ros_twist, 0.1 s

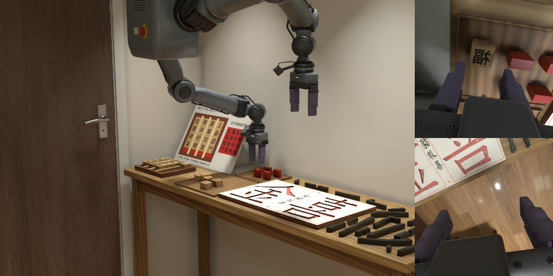R 325 -399 382, 0 0 -100, 0 -100 0, 94. L 503 244 68, 0 0 -100, 21 -98 0, 50. Base. Camera -796 -2146 692, 40 90 -19, 91 -41 -2

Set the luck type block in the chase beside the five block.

right_twist: {linear: {x: 0.000, y: 0.000, z: 0.000}, angular: {x: 0.00, y: 0.00, z: 0.00}}
right_gripper: {position: 0.094}
left_twist: {linear: {x: 0.042, y: 0.016, z: -0.025}, angular: {x: 0.00, y: 0.00, z: 0.00}}
left_gripper: {position: 0.050}
cmd_vel: {linear: {x: 0.000, y: 0.000}, angular: {z: 0.00}}
